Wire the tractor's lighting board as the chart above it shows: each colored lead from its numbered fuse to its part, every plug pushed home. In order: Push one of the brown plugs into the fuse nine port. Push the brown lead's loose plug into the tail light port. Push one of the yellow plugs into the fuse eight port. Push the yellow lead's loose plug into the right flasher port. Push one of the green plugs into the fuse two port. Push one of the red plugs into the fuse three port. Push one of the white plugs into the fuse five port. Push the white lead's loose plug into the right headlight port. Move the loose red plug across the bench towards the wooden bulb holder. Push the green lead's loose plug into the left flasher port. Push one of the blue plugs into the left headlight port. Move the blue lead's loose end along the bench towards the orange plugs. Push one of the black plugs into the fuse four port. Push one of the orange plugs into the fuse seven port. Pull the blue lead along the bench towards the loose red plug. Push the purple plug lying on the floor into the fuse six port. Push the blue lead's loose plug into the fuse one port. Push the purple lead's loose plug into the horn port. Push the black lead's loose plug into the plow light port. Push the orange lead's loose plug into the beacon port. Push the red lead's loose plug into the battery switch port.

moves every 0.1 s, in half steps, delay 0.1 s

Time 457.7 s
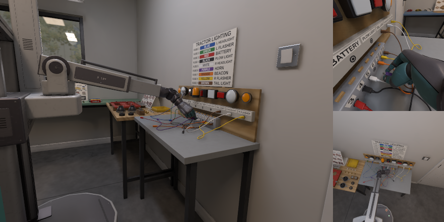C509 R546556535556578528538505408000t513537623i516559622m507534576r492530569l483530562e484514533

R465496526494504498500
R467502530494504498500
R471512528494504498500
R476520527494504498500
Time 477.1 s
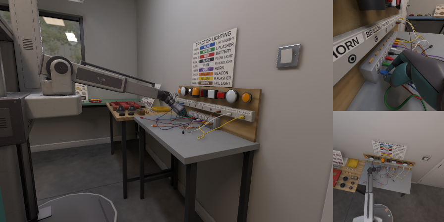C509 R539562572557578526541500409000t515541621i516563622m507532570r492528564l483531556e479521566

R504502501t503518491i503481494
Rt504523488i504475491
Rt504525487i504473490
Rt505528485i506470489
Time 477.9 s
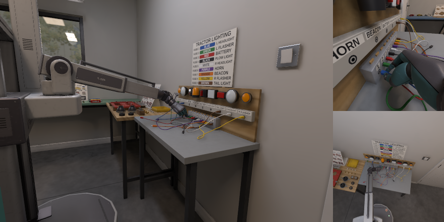C509 R540562572557578525541500409000t516543621i516561622m507532570r492528564l483531556e480521567

R514504507t503522488i504475491
R516506511t504520490i504477493
R516506516t504518491i503479493
R515506517t506517492
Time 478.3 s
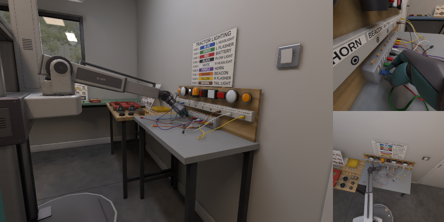C509 R541562572558578525541499409000t513543620i519563623m507532570r492528564l483531556e481521567

R513506516t507518491i501479493
R509506511i503480494
R511508508t508519491
R513508506t508521490i503478493
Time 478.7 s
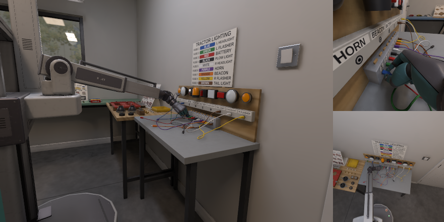C509 R542562574558578525540499408000t513542621i516563622m507532570r492528564l483531556e482521569

R514506505t505521490i504476492
hold
Rt506522489i505474491
hold
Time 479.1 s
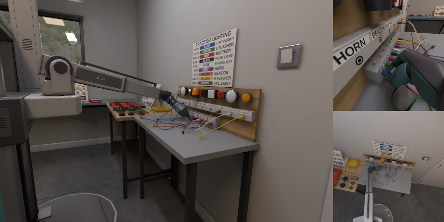C509 R542562573558578525540499409000t512542621i516563622m507532570r492528564l483531556e482521569

Rt507523489
Rt505516493i503481495l500500501
R507504505t502505498i501494499r500500499l500500501
R505502503t500499500i500501500r500500501l501500500
R504502501r500500501l501500500
R502502497i500501500r500500499
R502500494t500499500r500500499
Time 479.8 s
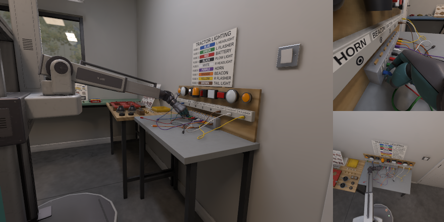C509 R543562574557578525541500409000t511540621i515565623m507532570r492528564l483530556e482521568

R498496492t500497499i499503500
R488484489t500497499i499504500
R475470487t500498499i499502500
R459452489500498500500
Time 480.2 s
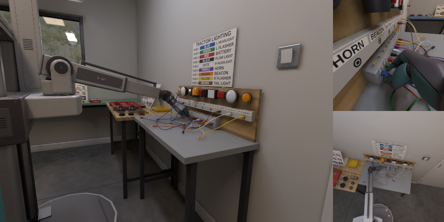C509 R542561572557578526541500409000t511536621i515567623m507532570r492528564l483530556e481519567

R445438488500496500500t502496501i500498500m500500503r499501505l500500502
R434430490500492500500t502495501m499502510r499501506l499500508
R426430495500490500500t503496501m499501508
R417434501498490499500t502497501i500499500m499503511r500502508l500501510
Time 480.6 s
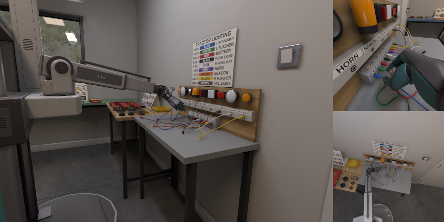C509 R530549570557578527544499410002t513533621i515566623m507533573r492529568l483530558e470509562

R413444506498488499500r500502507
R407458511498486499500m500502507r500501506l500502505
R403472513498484499500l500502504
R406488515498484499500r500500501l500501502
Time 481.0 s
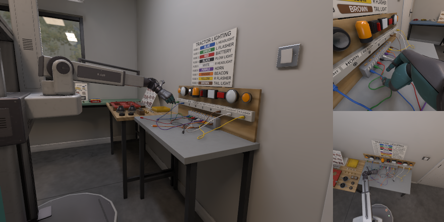C509 R508536571554577532553498415006t515530622i515565623m506535585r492531577l482532568e446497557

R415502514500484500500m500501501l500500502
R432514511499486502500l500500501
R448516508499488502500
R473510503
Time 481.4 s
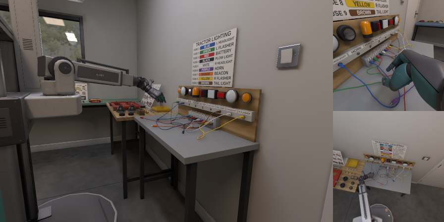C509 R493536573551577537561497421006t515530622i515565623m506536586r492531578l482532570e433498555

hold
R503502499500498500500
hold
hold
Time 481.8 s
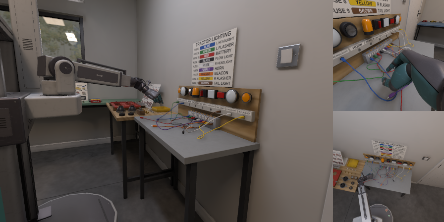C509 R489537574550577538564497423006t515530622i515565623m506536587r492531578l482532570e430499554

B500499500
B501493500
B504481500
B507468500
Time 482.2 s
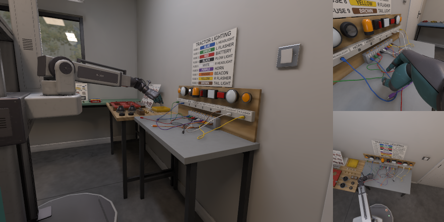C509 R489537573550577538564496423006t515530622i515565623m506536587r492531578l482532570e431499553

B509457499
B510448499
B511442499
B512438500
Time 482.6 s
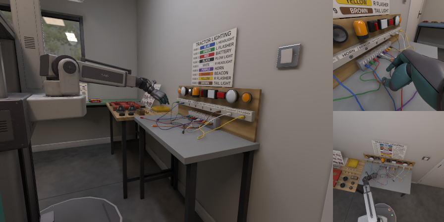C509 R505537558550577538564497423006t515530622i515565623m506536587r492531578l482532570e448499535

B513437500
B513439499
B511444499
B509452500
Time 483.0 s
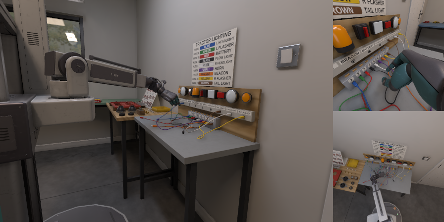C509 R522537541550577538564497423006t515530622i515565623m506536587r492531578l482532570e463499521

B508462500
B506474500
B503486500
hold
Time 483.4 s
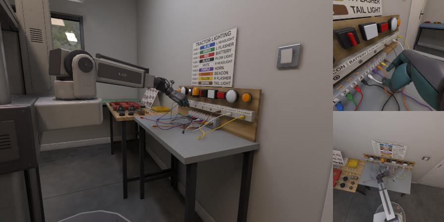C509 R534537529550577539564497423006t515530622i515565623m506536587r492531578l482532570e475499509

hold
hold
hold
R484506509500494500500
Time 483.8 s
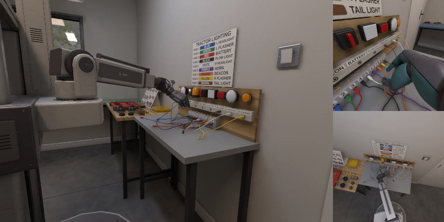C509 R534537529550577538564497423006t515530622i515565623m506536587r492531578l482532570e475499509

R462512523498486499500t501497500i500503500
R440518537498478499500
R428522545498474499500
R416524551498474499500t500499500
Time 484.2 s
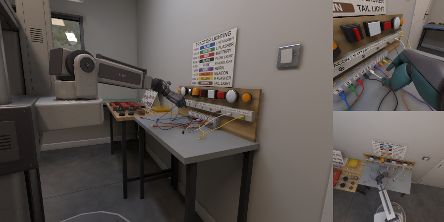C509 R527540533547577542570496429009t515528622i515567623m506536587r492531578l482532570e469501509

R412526553498474499500
R412526553498474499500
R415526553498472499500
R415528553497472501500
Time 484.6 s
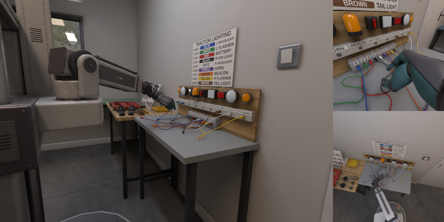C509 R508545544540577549582493444010t515527622i515568623m506536587r492531578l482532570e453506511

R415528553497474501500
R417532552498474499500
R422536548498472499500
R437538539497476501500
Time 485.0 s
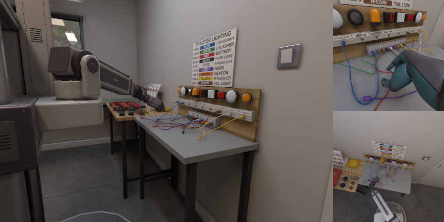C509 R486552557530578555592490463010t515527622i515568623m506536587r492531578l482532570e437513514

R454536531499480502500
R473534518499486502500
R487526508500492500500
R496514502
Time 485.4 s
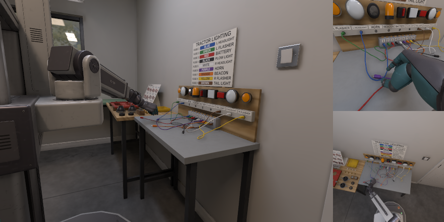C509 R477559563524578557596489475010t515527622i515568623m506536587r492531578l482532570e433518515

hold
hold
hold
hold
R526508515500498500500
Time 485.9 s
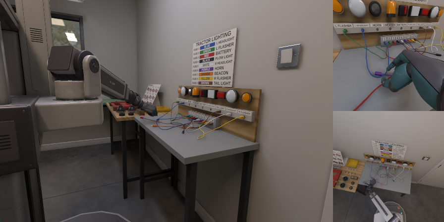C509 R476561563523578558596489476010t515527622i515568623m506536587r492531578l482532570e433519515

R545516529
R551526535
R545530529500498500500
R527526517
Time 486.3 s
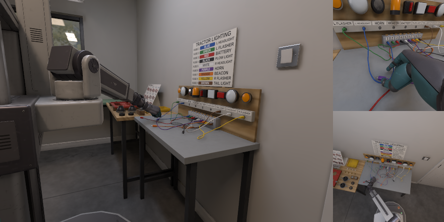C509 R485565570522578558597489477010t515527622i515568623m506536587r492531578l482532570e441523521

R509520504
R501514498
R501514498
R503514499t497499500
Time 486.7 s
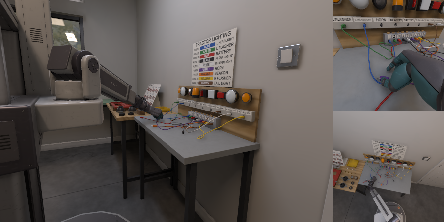C509 R486568570522578558597489477010t518528622i515568623m506536587r492531578l482532570e442526522

R502514501
R496508502
R493506503t496499501
R492506504t495497501
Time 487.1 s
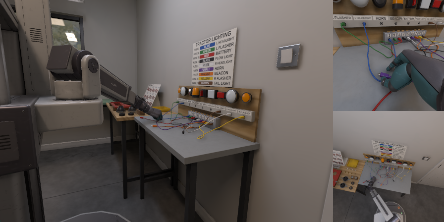C509 R485570570522578558597489477007t518531621i515568623m506536587r492531578l482532570e441527522

R491506503t496497502i500498500
Rt497499501i500495499
R499506502t497499502
R502504501t497499502
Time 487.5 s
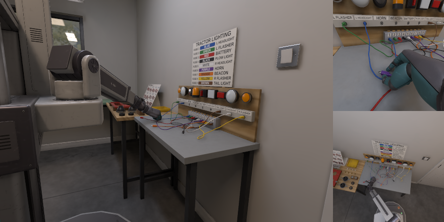C509 R484570571522578558597489477000t518535620i515565622m506536587r492531578l482532570e440527522

Rt497499502i500501501
Rt497501501
hold
Rt497502501i500497500
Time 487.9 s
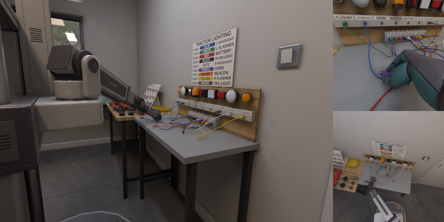C509 R484570570522578558597489477000t518537621i516565623m506536587r492531578l482532570e440527522

Ri501496499
Ri501495499
Rt498505498i501494499
Rt500518491i503481494m500499497r500499497l501500498
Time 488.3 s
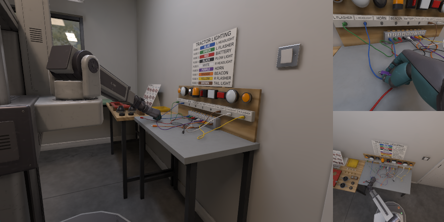C509 R484570570522578558597489477000t518538622i516562622m506536587r492531578l482532570e440527522

Rt502530483i506469487m500498496r500499496l501499496
Rt502534480i506465484m500498496r500499496l502499496
Rm500498496r500499496l502499496
Ri507466484m500498496r500499496l502500496
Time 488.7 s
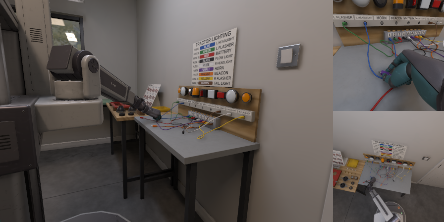C509 R484570571522578558597489477000t519539621i516560622m506535583r492530575l483531566e440527523

R503502502t501532482i506468485m500499496r500499496l501499496
R505500506t500528486i505472488m500499496r500499496l501499496
R508500510t500525488i505475490m500499496r500499496l500499497
R507500515t500523490i504477492m500499496r500499496l500500498
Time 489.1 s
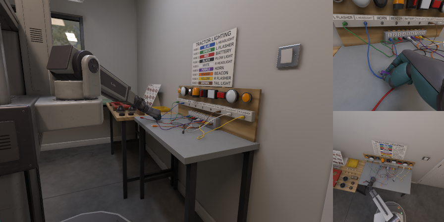C509 R484570572522578558597489477000t519540621i516560622m506533577r492529570l484530560e440527524

R506502516t500522490i504478492m500499496r500499496l500501498
R507502517t500521490m501499496r500500496
R507502515t499520491i503479493m501500496l500501499
R506504512t499519491m500500497r500500497l500501499
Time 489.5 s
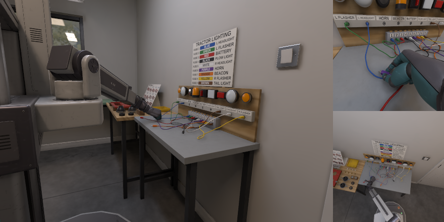C509 R485570575522578558597489477000t518540622i516561622m507532572r492528566l483531558e441527527

R506504509t500522490i504476492r500500497
Rm500500499
hold
Rt500521490i501478492r499501498
